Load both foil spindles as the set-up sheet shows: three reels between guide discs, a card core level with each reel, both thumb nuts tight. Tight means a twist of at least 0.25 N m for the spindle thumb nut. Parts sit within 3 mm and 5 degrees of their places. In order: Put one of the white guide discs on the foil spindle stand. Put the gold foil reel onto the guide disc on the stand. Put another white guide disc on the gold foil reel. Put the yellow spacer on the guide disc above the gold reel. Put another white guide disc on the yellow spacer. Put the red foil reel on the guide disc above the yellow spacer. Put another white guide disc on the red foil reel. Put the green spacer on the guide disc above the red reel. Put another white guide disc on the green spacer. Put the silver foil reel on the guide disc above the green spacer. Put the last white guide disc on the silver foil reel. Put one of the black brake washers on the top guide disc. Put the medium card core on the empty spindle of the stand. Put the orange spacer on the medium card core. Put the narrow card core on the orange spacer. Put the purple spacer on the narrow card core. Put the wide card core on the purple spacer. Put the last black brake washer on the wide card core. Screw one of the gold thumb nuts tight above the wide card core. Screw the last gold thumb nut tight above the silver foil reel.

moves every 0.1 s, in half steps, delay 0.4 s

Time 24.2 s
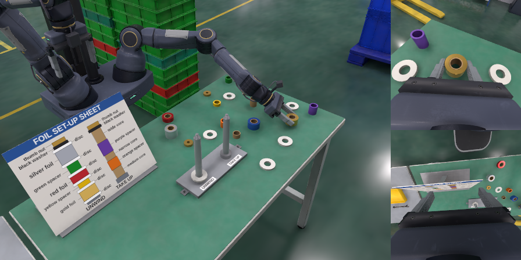C539 R404624481500600500568500574110e336579518 L595717527577557471465500406051e506660605

L435440428500518500500
L435442428500518500500
L433442428500518500500
L433444430500518500500
L431444428498518500500e491482469
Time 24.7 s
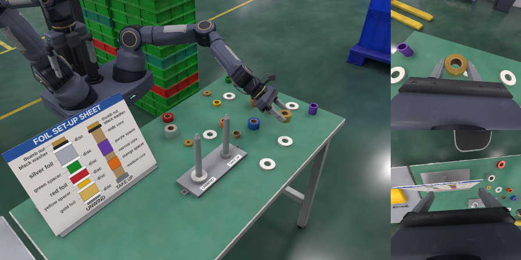C539 R404624481500600500568500574110e336579518 L581701512572557461453500412051e505651604

L431446432498518500500e491486469
L427446431500518500500
L425448433500518500500
L421450433500518500500
L420454437500518500500
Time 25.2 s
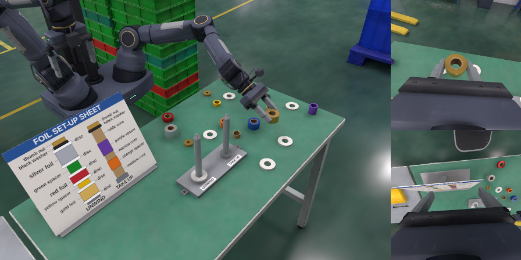C539 R404624481500600500568500574110e336579518 L564686493565557450439500421051e503643597

L416456440500518500500
L412460444500518500500
L409464446498518500500e483488467
L401470451498518500500e485494469
L399476455500518500500
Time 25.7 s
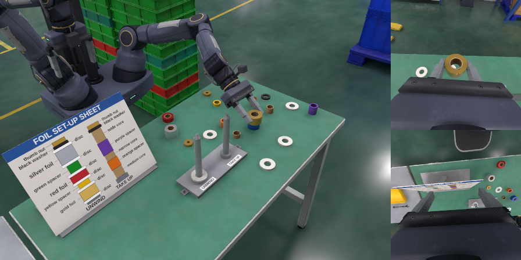C539 R404624481500600500568500574110e336579518 L544674475556558440427500432051e499637587

L398478459500518498500
L396482462500518500500
L407490469500516500500
L421494475500514500500
L444500485500510500500
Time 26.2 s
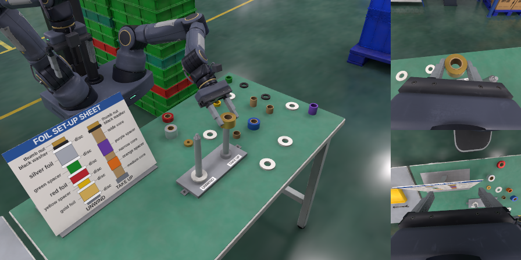C539 R404624481500600500568500574110e336579518 L519665461545557432417500445051e494634580

L463504491500508500500
L484504498
L494500501
hold
hold
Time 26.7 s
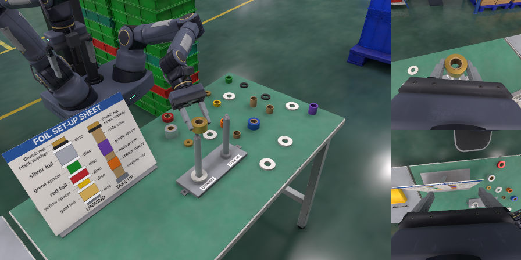C539 R404624481500600500568500574110e336579518 L497663453536557426410500456051e490631573

hold
hold
hold
L500498504
hold
L500498504
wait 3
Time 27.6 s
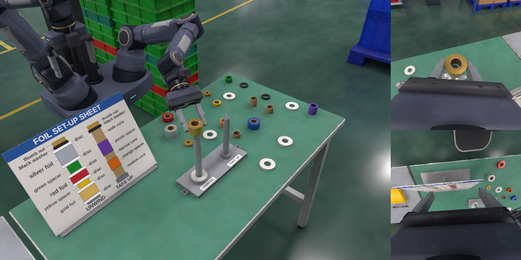C539 R404624481500600500568500574110e336579518 L495664452535557426409500458051e490631573

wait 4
L504504496
L507510487
L505522489
L502530496498500500500
L500538502e508526499
L498548504e510534497
L500566502e508536495
